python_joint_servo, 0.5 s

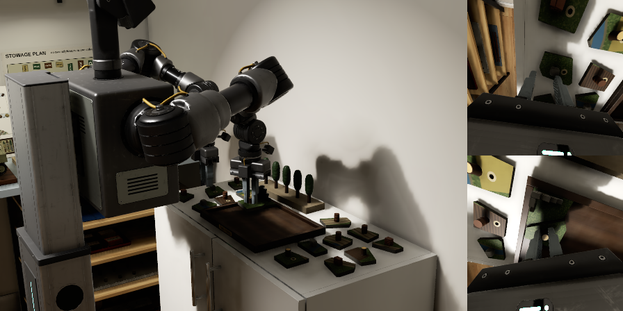R joints 101 -20 -121 73 -60 20 -25, 488 99 843, 0 0 -100, 50 -87 0, 14. L joints 104 45 -125 113 -63 0 -31, 468 335 838, 0 0 -100, -10 -99 0, 36. Torso joints 689. Base. Camera -432 -1378 1481, 49 83 -28, 86 -51 -3
right.servo_j([1.762, -0.342, -2.104, 1.275, -1.040, 0.343, -0.430])
right.gripper.move(0.014)
left.servo_j([1.816, 0.789, -2.174, 1.966, -1.107, -0.001, -0.547])
left.gripper.move(0.036)
torso.move(0.689)
base.move(0.000, 0.000, 0.000)

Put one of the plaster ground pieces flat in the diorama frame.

right.servo_j([1.729, -0.359, -2.100, 1.217, -1.064, 0.340, -0.469])
right.gripper.move(0.000)
left.servo_j([1.784, 0.785, -2.182, 1.939, -1.088, -0.014, -0.570])
left.gripper.move(0.000)
torso.move(0.687)
base.move(0.000, 0.000, -0.001)
